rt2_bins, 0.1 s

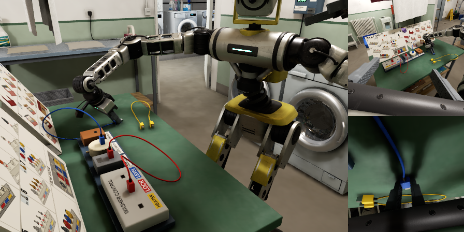R 413 -365 17, -54 -1 -84, 1 -100 0, 19. L 210 257 425, 68 -67 -31, -74 -61 -30, 110. Base. Camera 918 472 461, -64 -64 -41, -70 71 -1

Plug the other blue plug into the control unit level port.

0 127 129 133 129 126 128 255 128 128 128 128 128 128 0 128 128 128
